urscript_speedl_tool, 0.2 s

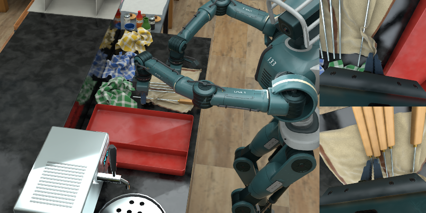R 84 1341 1638, -1 100 0, -13 0 -99, 8. L -54 1327 1506, -1 100 -1, -9 -1 -100, 2. Base. Camera 1359, 1 67 74, 100 -1 0

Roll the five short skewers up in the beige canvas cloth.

speedl(in_tool([0.033, 0.001, 0.000, 0.00, 0.00, 0.00]), a=5) # right
rq_move(234) # right
speedl(in_tool([0.000, 0.000, 0.000, 0.00, 0.00, 0.00]), a=5) # left
rq_move(248) # left
set_base([0.000, 0.000, 0.00])
